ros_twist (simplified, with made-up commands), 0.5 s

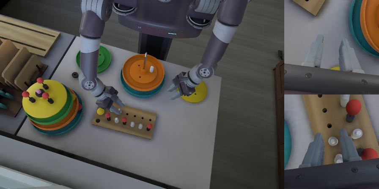R 535 -120 65, 11 56 -82, 98 -22 -1, 32. L 436 114 122, 14 -40 -91, -94 -33 0, 32. Base. Camera 837 -24 887, -44 0 -90, -16 98 8

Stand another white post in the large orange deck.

right_twist: {linear: {x: 0.002, y: 0.000, z: -0.037}, angular: {x: 0.00, y: 0.00, z: 0.00}}
right_gripper: {position: 0.032}
left_twist: {linear: {x: 0.000, y: 0.000, z: 0.000}, angular: {x: 0.00, y: 0.00, z: 0.00}}
left_gripper: {position: 0.032}
cmd_vel: {linear: {x: 0.000, y: 0.000}, angular: {z: 0.000}}
